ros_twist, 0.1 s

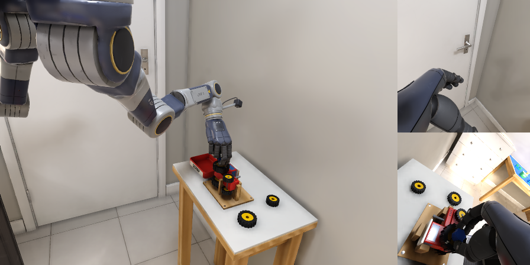R 527 -103 126, 0 0 -100, -43 -90 0, 19, tips 15 30 125, 24 66 125, 6 63 125, -10 40 66, -22 39 59. L 306 421 435, 55 -35 -76, -58 -81 -5, 96, tips 15 12 123, 21 -106 124, 4 -106 125, -13 -107 122, -28 -104 102. Base. Camera -68 -589 579, 64 64 -42, 73 -69 5

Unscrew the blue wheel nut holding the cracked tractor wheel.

right_twist: {linear: {x: 0.004, y: 0.002, z: 0.006}, angular: {x: -0.02, y: 0.00, z: 0.06}}
right_gripper: {position: 0.001}
right_thumb: {thumb_x: 0.001, thumb_y: 0.017, thumb_z: -0.011}
right_index: {index_x: 0.000, index_y: 0.000, index_z: 0.000}
right_middle: {middle_x: 0.000, middle_y: -0.008, middle_z: -0.009}
right_ring: {ring_x: 0.000, ring_y: 0.000, ring_z: -0.010}
right_little: {little_x: 0.007, little_y: 0.001, little_z: -0.023}
left_twist: {linear: {x: 0.003, y: 0.001, z: -0.001}, angular: {x: 0.00, y: 0.00, z: 0.00}}
left_gripper: {position: 0.096}
left_thumb: {thumb_x: 0.000, thumb_y: 0.000, thumb_z: 0.000}
left_index: {index_x: 0.000, index_y: 0.000, index_z: 0.000}
left_middle: {middle_x: 0.000, middle_y: 0.000, middle_z: 0.000}
left_ring: {ring_x: 0.000, ring_y: 0.000, ring_z: 0.000}
left_little: {little_x: 0.000, little_y: 0.000, little_z: 0.000}
cmd_vel: {linear: {x: 0.000, y: 0.000}, angular: {z: 0.00}}
